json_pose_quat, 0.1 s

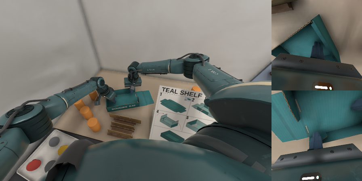R 550 -238 885, 11 7 -99, 26 96 9, 0. L 534 -95 866, -1 -29 -96, 88 46 -15, 0. Base. Head -28 47. Camera 98 -36 1418, 61 -32 -73, -46 -89 0
{"right": {"position": [0.550, -0.238, 0.885], "rotation": [0.050, 0.136, 0.989, 0.040], "gripper": 0.000}, "left": {"position": [0.534, -0.095, 0.866], "rotation": [0.069, 0.504, 0.852, -0.127], "gripper": 0.000}, "base": [0.000, 0.000, 0.000], "head": [-0.481, 0.819]}

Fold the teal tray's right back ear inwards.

{"right": {"position": [0.553, -0.243, 0.910], "rotation": [0.050, 0.136, 0.989, 0.042]}, "left": {"position": [0.533, -0.094, 0.853], "rotation": [0.065, 0.503, 0.852, -0.126]}}
